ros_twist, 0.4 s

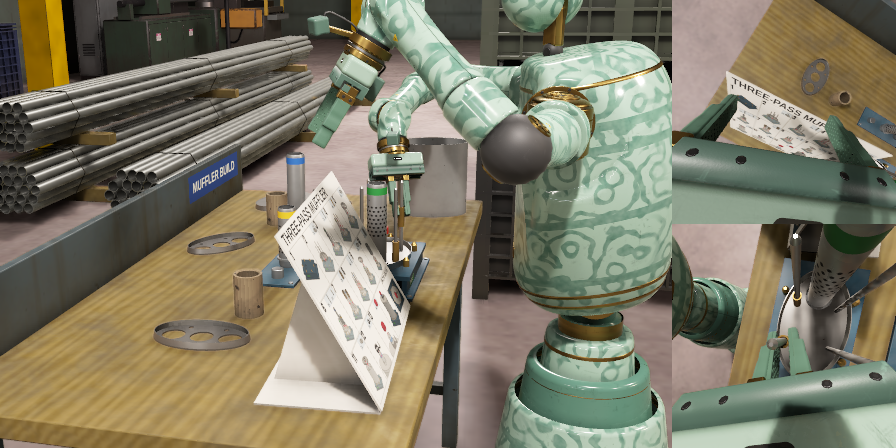R 393 -35 140, -20 46 -87, 92 39 0, 12. L 442 449 388, 50 16 -85, 30 -95 0, 110. Base. Camera 131 1660 602, 22 -94 -28, -97 -23 -1

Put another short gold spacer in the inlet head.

right_twist: {linear: {x: 0.000, y: 0.000, z: -0.114}, angular: {x: 0.00, y: 0.00, z: 0.00}}
right_gripper: {position: 0.009}
left_twist: {linear: {x: 0.000, y: 0.000, z: 0.000}, angular: {x: 0.00, y: 0.00, z: 0.00}}
left_gripper: {position: 0.110}
cmd_vel: {linear: {x: 0.000, y: 0.000}, angular: {z: 0.000}}
